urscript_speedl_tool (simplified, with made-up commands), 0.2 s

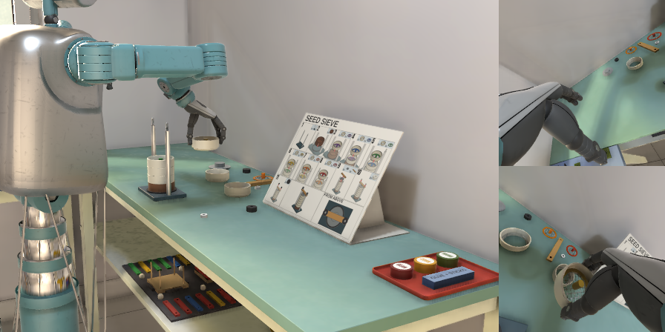R -145 324 1875, 0 100 -1, 96 0 27, 82, tips 15 1 125, 24 98 126, 6 98 125. L -561 174 2145, 0 100 0, -72 0 -69, 96, tips 15 12 123, 24 -106 124, 7 -106 125. Base. Camera 1273, 0 21 98, 100 0 0

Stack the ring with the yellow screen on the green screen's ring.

right: speedl(in_tool([0.168, -0.165, -0.031, 0.03, -0.01, -0.48]), a=5)
right: rq_move(76)
right: set_thumb([0.000, 0.000, 0.000])
right: set_index([0.000, 0.000, 0.000])
right: set_middle([0.000, 0.000, 0.000])
left: speedl(in_tool([0.000, 0.000, 0.000, 0.00, 0.00, 0.00]), a=5)
left: rq_move(0)
left: set_thumb([0.000, 0.000, 0.000])
left: set_index([0.000, 0.000, 0.000])
left: set_middle([0.000, 0.000, 0.000])
set_base([0.000, 0.000, 0.00])
